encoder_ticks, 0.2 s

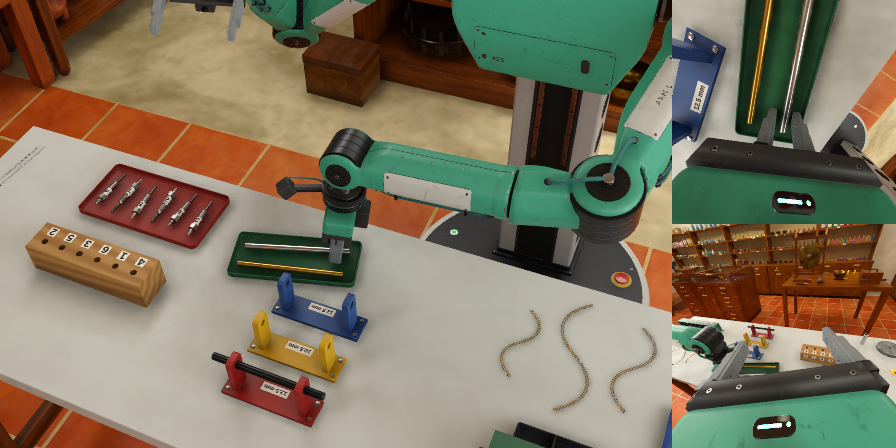R joints -17 44 64 134 -89 68 -16, 414 -491 339, 93 31 -21, 34 -94 10, 110. L joints 73 -8 -90 78 -109 81 14, 498 -228 18, 5 -14 -99, -95 -30 0, 23. Torso joints 590. Camera 1325 235 1089, -60 -33 -73, -42 90 -7
1860,2553,2775,3572,1032,2827,1869,110,2880,1952,1027,2939,805,2971,2212,23,590

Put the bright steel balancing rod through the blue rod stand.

1860,2554,2775,3572,1032,2827,1869,110,2880,1953,1027,2939,805,2970,2211,23,590
